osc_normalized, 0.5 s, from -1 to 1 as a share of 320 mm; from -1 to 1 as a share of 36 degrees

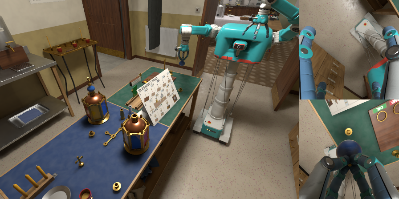R 551 -380 1145, -4 -2 -100, -94 -33 5, 2, tips 0 -7 123, 9 0 123, 0 8 123, -7 0 123. L 414 67 1359, 0 0 -100, 0 -100 0, 126, tips 0 73 123, 73 0 123, 0 -73 123, -73 0 123. Base. Camera 1746 4 1645, -69 -41 -60, -50 86 -1

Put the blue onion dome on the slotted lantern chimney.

[0.044, 0.010, 0.047, -0.011, 0.000, -0.004, 1.00, 0.000, 0.000, 0.000, 0.000, 0.000, 0.000, 0.000, 0.000, 0.000, 0.000, 0.000, 0.000, 0.001, 0.000, 0.000, 0.000, 0.000, 0.000, -1.00, 0.000, 0.000, 0.000, 0.000, 0.000, 0.000, 0.000, 0.000, 0.000, 0.000, 0.000, 0.000, 0.000, 0.000, 0.000]
